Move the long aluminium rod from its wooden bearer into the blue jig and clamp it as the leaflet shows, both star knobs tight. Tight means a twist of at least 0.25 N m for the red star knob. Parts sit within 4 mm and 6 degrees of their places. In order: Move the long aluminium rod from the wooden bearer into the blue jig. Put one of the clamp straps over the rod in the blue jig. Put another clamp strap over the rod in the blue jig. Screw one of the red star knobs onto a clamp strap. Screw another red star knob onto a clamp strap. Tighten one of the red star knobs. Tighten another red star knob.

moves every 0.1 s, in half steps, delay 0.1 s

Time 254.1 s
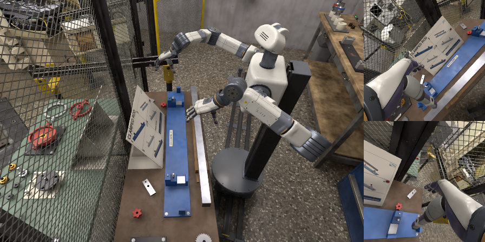C546 R475672526500600500404500526096t515488623i521606624m504606625r487607622l472604602e551642583 L524656403500600500597500474096t515512623i521394624m504394625r487393622l472396602e613639357

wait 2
Li501500500r500511501l500502501
Li502500500m501500500r500542494l502524507
Li502500500m502500500r502563467l506554496
Lr503550448l507561468
Ll505538455
Ll501511465
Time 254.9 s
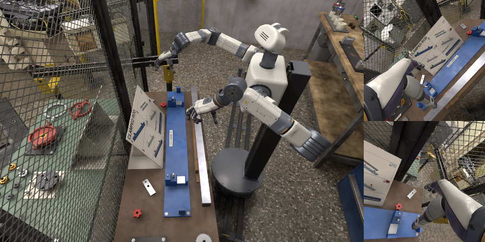C546 R475672526500600500404500526096t515488623i521606624m504606625r487607622l472604602e551642583 L524656403500600500597500474096t515512623i523394624m506394625r489457590l477451597e613639357

Ll500500486
Lr500500498l501500496
Lr500499496l501499497
Ri501500500r500489501l500498501 Ll500499497
Ri502500500m501500500r500458494l502476507 Lr500500498
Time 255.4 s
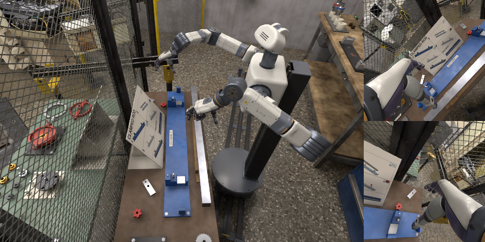C546 R475672526500600500404500526096t515488623i521606624m504606625r487607622l472604602e551642583 L524656403500600500597500474096t515512623i523394624m506394625r490460569l479462562e613639357

Ri502500500m502500500r502437467l506446496 Lr500500499
Rm502500500r503450448l507439468
Rl505462455
Rl501489465
Rl500500486
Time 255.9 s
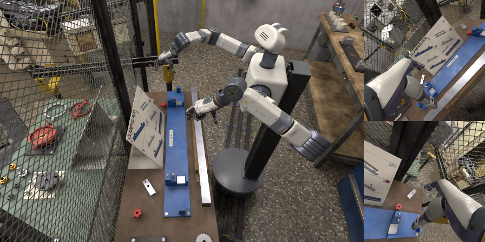C546 R475672526500600500404500526096t515488623i523606624m506606625r490540575l479538576e551642583 L524656403500600500597500474096t515512623i523394624m506394625r490460566l479461560e613639357

Rr500501495l501500495
R500496500l501501497 L500496500
R500486500r500500498l501500498e500486500 L500486500e500486500
R500472500r500500499l500501499e500472500 L500474500e500472500
R500460500e500460500 L500460500e500460500
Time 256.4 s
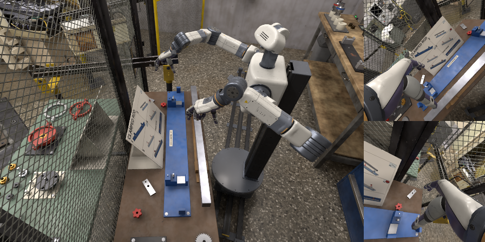C546 R475671526500600500404500526096t515488623i523606624m506606625r490540567l479538560e551641583 L524655403500600500597500474096t515512623i523394624m506394625r490460566l479461560e613638357

R500452500e501454498 L502450501e497456501
R500450500e501454498 L500450500e497456501
R500454500e500458500 L500454500e498458499
R500456500e500458500 L500456500e498456499
R500456500e500454500 L500456500e500454500
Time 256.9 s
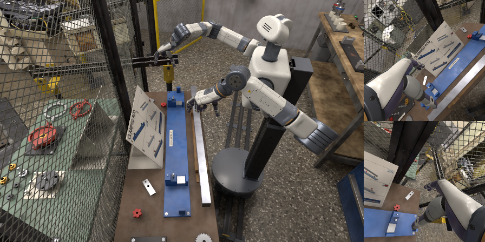C546 R475659526500600500404500526096t515488623i523606624m506606625r490540566l479539560e551630583 L524643403500600500597500474096t515512623i523394624m506394625r490460566l479461560e612627357

R500456500e500454500 L500456500e500456500
R500456500e500456500 L500456500e500456500
R500458500e500458500 L500458500e500458500
R500458500e500458500 L500458500e500458500
R500458500e500458500 L500458500e500458500
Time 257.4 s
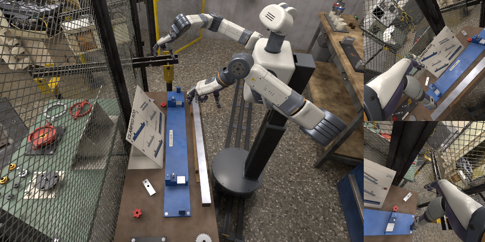C546 R475648526500600500404500526096t515488623i523606624m506606625r490540566l479539560e551619583 L524631403500600500597500474096t515512623i523394624m506394625r490460566l479461560e612615357

R500460500e500458500 L500458500e502458501
R500462500e500462500 L500462500e502460501
R500464500e500464500 L500464500e500462500
R500472500e499466502 L500472500e503464499
R501484498e499478502 L500484500e506476499
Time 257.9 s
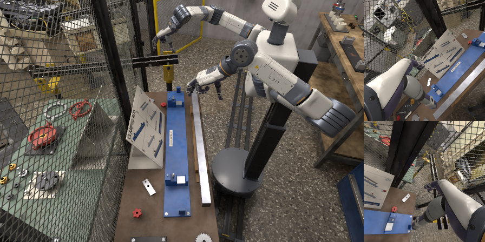C546 R475638526500600500404500526096t515488623i523606624m506606625r490540566l479539560e551608583 L524621403500600500597500474096t515512623i523394624m506394625r490460566l479461560e612605357

hold
R500500500 L500500500
hold
hold
hold
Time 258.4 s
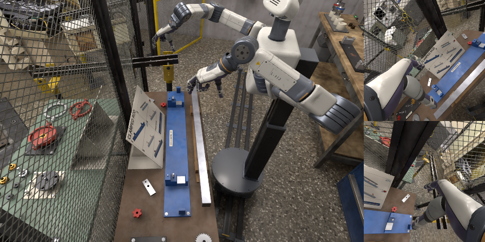C546 R475636526500600500404500526096t515488623i523606624m506606625r490540566l479539560e551606583 L524619403500600500597500474096t515512623i523394624m506394625r490460566l479461560e613602357

B500501502
B500509511
B500523528
B501537545
B503546556
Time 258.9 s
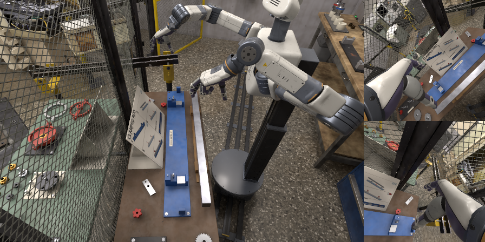C546 R472636514500600499402500521096t515488623i523606624m506606625r490540566l479539560e546606576 L528618394500600499598500479096t515512623i523394624m506394625r490460566l479461560e617602352

B505552562
B507550561
B508543554
B507531540
B505516521
